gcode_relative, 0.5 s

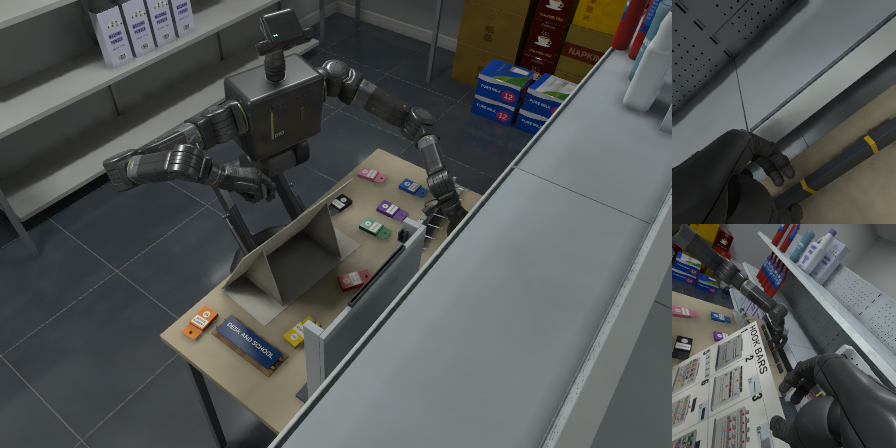R 411 -313 343, 5 23 -97, 39 89 23, 26, tips 15 40 124, 21 83 126, 1 78 123, -9 33 67, -19 34 61. L 679 232 30, 0 0 -100, -97 -24 0, 26, tips 15 -26 124, 24 -67 126, 6 -67 125, -10 -40 66, -21 -39 59. Base. Camera 1338 -761 1279, -56 42 -71, 61 80 0

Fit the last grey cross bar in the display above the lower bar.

T1 G91 G1 X0.0 Y0.0 Z0.0 A0.0 B0.0 C0.0 S25.7
T2 G91 G1 X-0.2 Y-0.2 Z-6.5 A0.0 B0.0 C0.0 S26.2
